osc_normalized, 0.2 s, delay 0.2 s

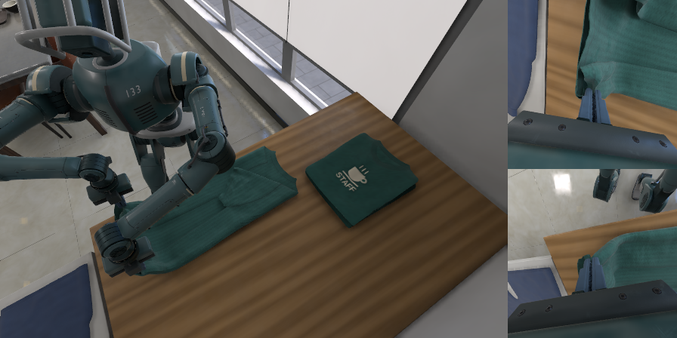R 347 -70 117, 7 -16 -98, -45 87 -18, 2. L 556 30 118, 11 -15 -98, -45 87 -19, 3. Base. Camera 694 399 849, -51 -2 -86, 7 100 -6

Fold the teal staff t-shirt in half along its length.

[-0.038, 0.085, 0.080, -0.045, -0.026, 0.000, 1.00, -0.039, 0.084, 0.082, -0.044, -0.020, 0.000, 1.00, 0.000, 0.000, 0.000]
